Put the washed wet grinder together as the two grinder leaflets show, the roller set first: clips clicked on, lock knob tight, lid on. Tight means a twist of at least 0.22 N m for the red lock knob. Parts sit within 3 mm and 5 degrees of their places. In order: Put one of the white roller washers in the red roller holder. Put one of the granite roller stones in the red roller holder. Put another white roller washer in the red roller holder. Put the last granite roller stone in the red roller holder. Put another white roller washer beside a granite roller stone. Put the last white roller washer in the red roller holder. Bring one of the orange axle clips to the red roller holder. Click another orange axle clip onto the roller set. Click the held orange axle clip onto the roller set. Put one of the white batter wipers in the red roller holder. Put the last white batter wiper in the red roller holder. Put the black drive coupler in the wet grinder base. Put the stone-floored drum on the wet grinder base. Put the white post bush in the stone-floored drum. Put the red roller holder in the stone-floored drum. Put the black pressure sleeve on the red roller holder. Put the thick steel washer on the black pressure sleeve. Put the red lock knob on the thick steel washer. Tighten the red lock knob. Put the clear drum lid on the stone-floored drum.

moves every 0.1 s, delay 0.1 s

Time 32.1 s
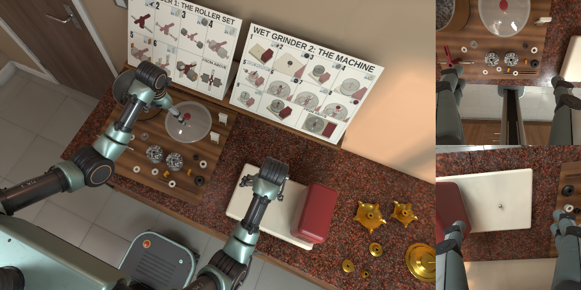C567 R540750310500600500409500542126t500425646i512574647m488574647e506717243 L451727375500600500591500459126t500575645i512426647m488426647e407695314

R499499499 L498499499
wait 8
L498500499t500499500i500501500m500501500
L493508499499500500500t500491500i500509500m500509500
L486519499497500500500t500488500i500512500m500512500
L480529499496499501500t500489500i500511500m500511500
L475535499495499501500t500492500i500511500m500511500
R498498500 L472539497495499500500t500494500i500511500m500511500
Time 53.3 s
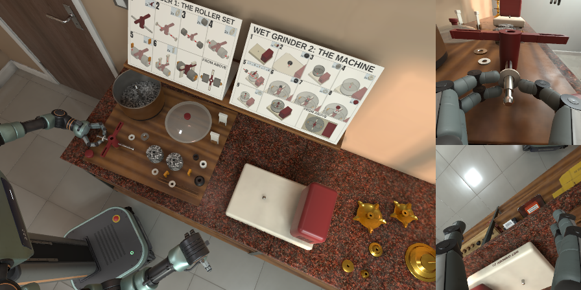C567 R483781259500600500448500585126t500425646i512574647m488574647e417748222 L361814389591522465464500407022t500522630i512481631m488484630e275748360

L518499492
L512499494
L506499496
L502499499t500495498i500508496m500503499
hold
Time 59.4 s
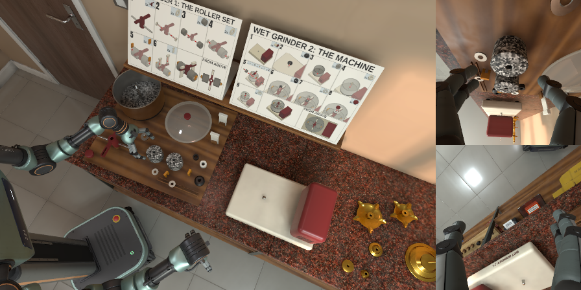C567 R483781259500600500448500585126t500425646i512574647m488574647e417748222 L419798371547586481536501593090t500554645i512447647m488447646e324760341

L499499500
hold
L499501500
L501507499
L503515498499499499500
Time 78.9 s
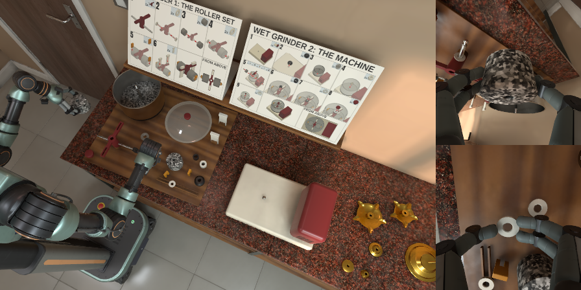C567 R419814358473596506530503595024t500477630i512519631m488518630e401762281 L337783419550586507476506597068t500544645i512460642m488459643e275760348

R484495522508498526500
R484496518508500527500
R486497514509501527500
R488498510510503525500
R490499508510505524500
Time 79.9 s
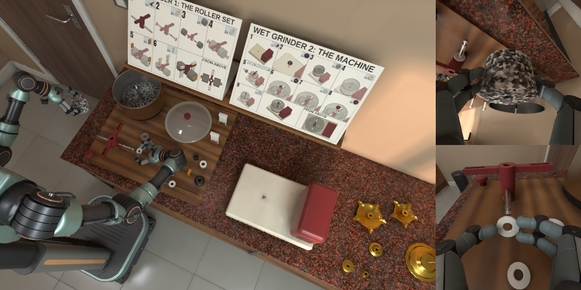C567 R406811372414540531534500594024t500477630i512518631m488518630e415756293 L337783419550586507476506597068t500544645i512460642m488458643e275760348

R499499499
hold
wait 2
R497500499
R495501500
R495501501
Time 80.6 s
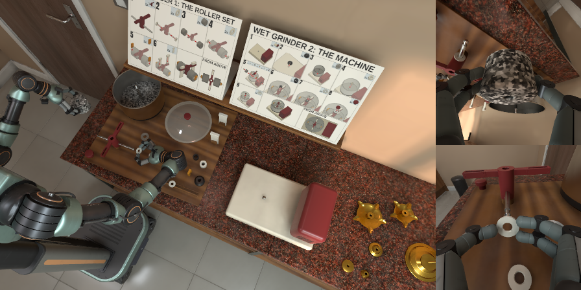C567 R405811372413536533536500593024t500477630i512518631m488518630e415756293 L337783419550586507476506597068t500544645i512460642m488458643e275760348

R495501501
R495502500
R495502500
R495501500
R495501500
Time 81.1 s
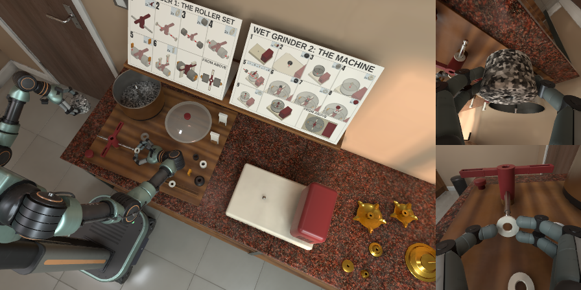C567 R403813373413536533536500593024t500477630i512518631m488518630e414756294 L337783419550586507476506597068t500544645i512460642m488458643e275760348

R495502500
R495501501
R495500501
R495500501
R495499501
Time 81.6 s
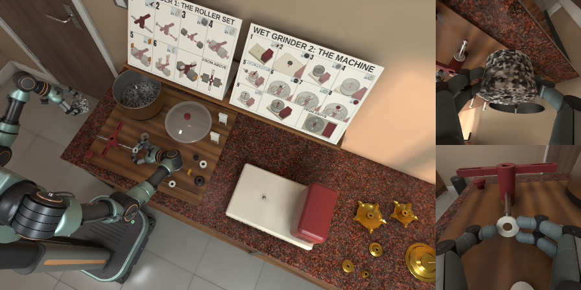C567 R400814374413536533536500593024t500477630i512518631m488518630e412757295 L337783419550586507476506597068t500544645i512460642m488458643e275760348

R494499501
R494499500
R495499500
R495499501
R494499501
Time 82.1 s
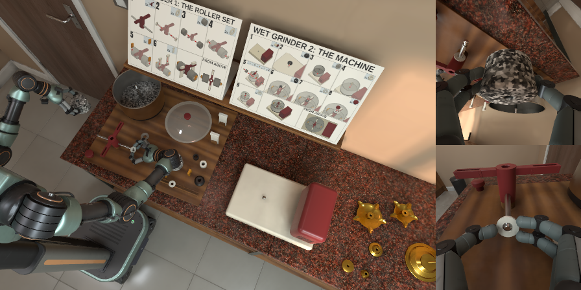C567 R397814375413536533536500593024t500477630i512518631m488518630e411757295 L337783419550586507476506597068t500544645i512460642m488458643e275760348

R494498501
R495498501
R495499501
R495499501
R494499501
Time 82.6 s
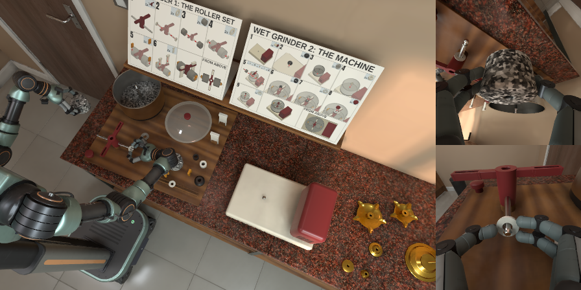C567 R395814376413536533536500593024t500477630i512518631m488517630e409758295 L337783419550586507476506597068t500544645i512460642m488458643e275760348

R494499501
Rt500506497m500497499
hold
hold
R490499502
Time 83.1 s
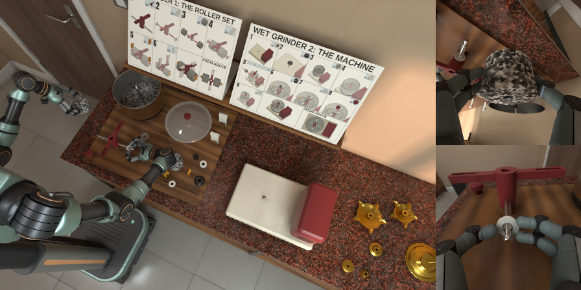C567 R393814377413536533536500593024t500477630i512518631m488517630e408758295 L337783419550586507476506597068t500544645i512460642m488458643e275760348

R480499506
R476499508
R476499508
R481499506
R486499504
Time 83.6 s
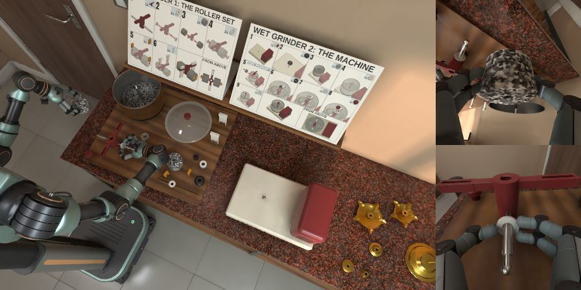C567 R383814380413536533536500593024t500477630i512519631m488518630e402759296 L337783419550586507476506597068t500544645i512460642m488458643e275760348

R493499502
hold
R499499499
hold
hold
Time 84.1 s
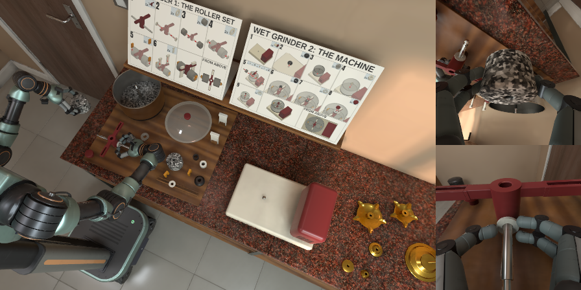C567 R380814382413536533536500593024t500477630i512519631m488518630e399760297 L337783419550586507476506597068t500544645i512460642m488458643e275760348

hold
Rt500503498i500497499m500498499
Rt500499500i500499500m500499500
Rt500498500i500502500m500502500
Rt500497500i500503500m500503500
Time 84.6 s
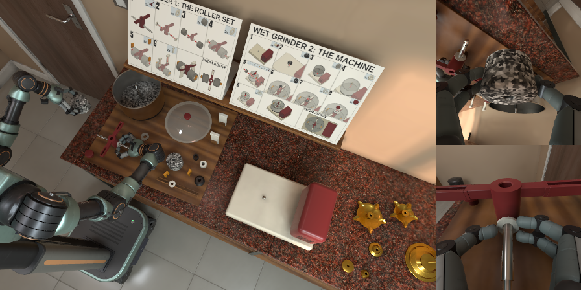C567 R380814382413536533536500593024t500477629i512519631m488518631e399760297 L337783419550586507476506597068t500544645i512460642m488458643e275760348

Rt500496500i500505500m500505500
Rt500493500i500509500m500510500
Rt500495500
hold
hold
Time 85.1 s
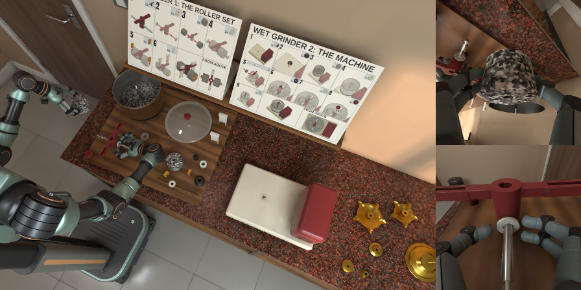C567 R380814382413536533536500593039t500470629i512527631m488526631e399760297 L337783419550586507476506597068t500544645i512460642m488458643e275760348

hold
R505497497t500501500
R514494493
R517487492
R512476494
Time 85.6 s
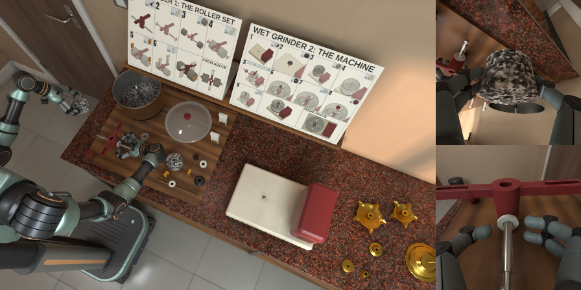C567 R382813380413536533536500593042t500470629i512529631m488529631e401760296 L337783419550586507476506597068t500544645i512460642m488458643e275760348

R507472495
R503476497
R501485498
R500493499
R500498499501500500500
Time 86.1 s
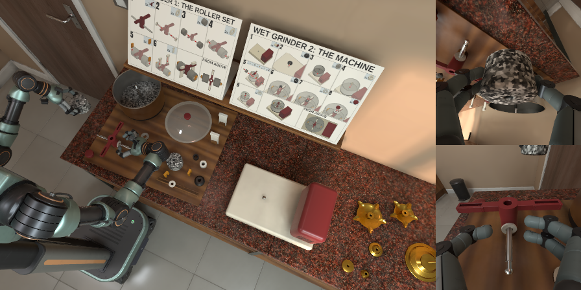C567 R386802379413536533536500593041t500470629i512529631m488529631e403760290 L337782419550586507476506597068t500544645i512460642m488458643e275760348

hold
hold
R504500498502498494500t500495504i500508507m500508507 L495500498498494502500
R508502497504496488500t500490511i500515515m500515515 L490503498496488505500
R512502496507494483500t500477515i500521514m500521514 L487505497493483507500
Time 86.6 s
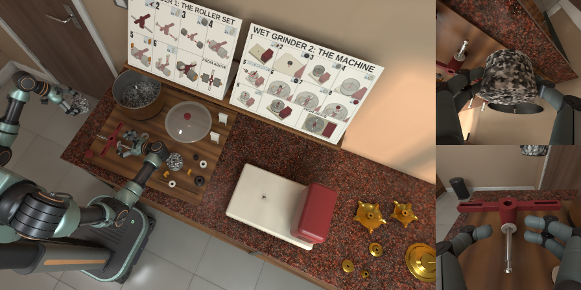C567 R387802379414538533535497594044t500469630i512531633m488531633e403760290 L337783419549587508472507596068t500544645i512460642m488458643e275760347

R514501494508493479500 L485507496492478508500
R517500491509492476500i500508502m500509502 L483509495491475508500
R518498489509491475500 L483509495489474508500
R521495487509491475500 L485509494488475507500
R524494485508490474500i500501500 L487509494488475506500
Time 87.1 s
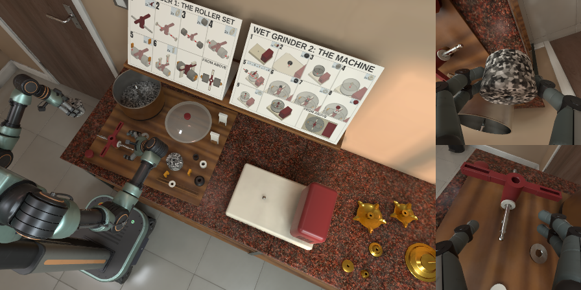C567 R396803375430565530515472595089t500446646i512552646m488552646e403761286 L328789418532594509435515574068t500544645i512460642m488458643e277761345

R527493484508490474500 L488509492487474506500
R528492482507490474500 L490509491487474505500
R528491480506489475500 L493509491487475504500
R529490479506489474500 L494509491485475503500
R529490479505488474500 L495509490484474502500
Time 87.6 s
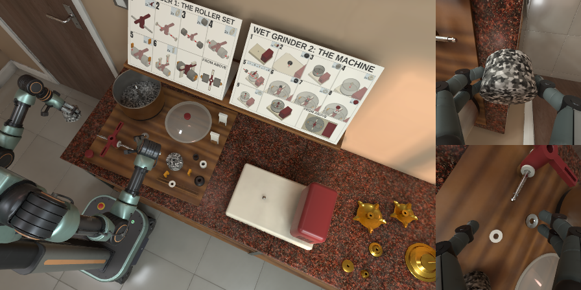C567 R412800367462587531480460589089t500446645i512553646m488553646e404761276 L322796414520598498407520531068t500544645i512460642m488458643e278761346

R529491479504488474500 L497509490484474502500
R528493482504487475500 L499508490484476501500
R529495485504487475500 L501508489484476499500
R530498488503487475500 L503508489483476498500
R530500491502487475500 L504507489482476497500
